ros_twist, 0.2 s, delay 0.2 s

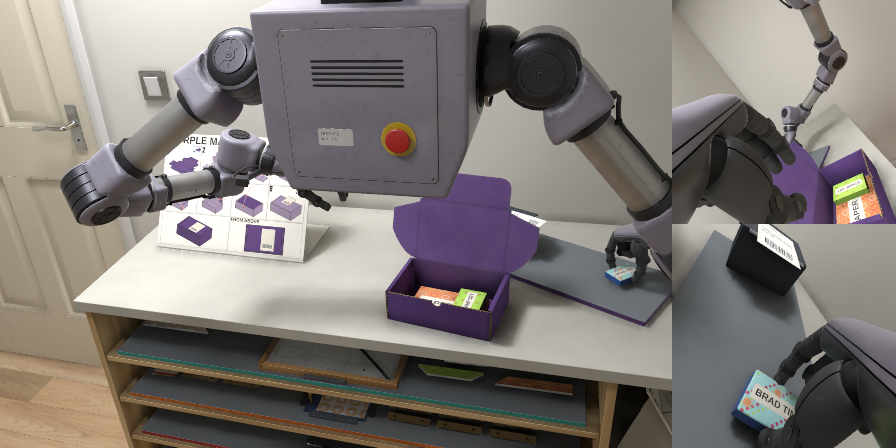R 421 -401 37, 6 5 -100, 75 65 7, 26, tips 14 16 124, 23 70 126, 5 44 63, -12 43 56, -28 39 51. L 230 169 258, 5 -57 -82, -7 82 -57, 28, tips 15 -25 124, 22 -68 125, 5 -69 125, -11 -40 66, -27 -38 59. Base. Camera -882 -255 829, 83 32 -47, 31 -95 -9

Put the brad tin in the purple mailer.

right_twist: {linear: {x: -0.179, y: 0.140, z: 0.104}, angular: {x: 0.04, y: 0.00, z: 0.35}}
right_gripper: {position: 0.011}
right_thumb: {thumb_x: 0.000, thumb_y: 0.000, thumb_z: 0.000}
right_index: {index_x: 0.000, index_y: 0.000, index_z: 0.000}
right_middle: {middle_x: 0.000, middle_y: 0.000, middle_z: 0.000}
right_ring: {ring_x: 0.000, ring_y: 0.000, ring_z: 0.000}
right_little: {little_x: 0.000, little_y: 0.000, little_z: 0.000}
left_twist: {linear: {x: 0.000, y: 0.000, z: 0.000}, angular: {x: 0.00, y: 0.00, z: 0.00}}
left_gripper: {position: 0.028}
left_thumb: {thumb_x: 0.000, thumb_y: 0.000, thumb_z: 0.000}
left_index: {index_x: 0.000, index_y: 0.000, index_z: 0.000}
left_middle: {middle_x: 0.000, middle_y: 0.000, middle_z: 0.000}
left_ring: {ring_x: 0.000, ring_y: 0.000, ring_z: 0.000}
left_little: {little_x: 0.000, little_y: 0.000, little_z: 0.000}
cmd_vel: {linear: {x: 0.000, y: 0.000}, angular: {z: 0.00}}
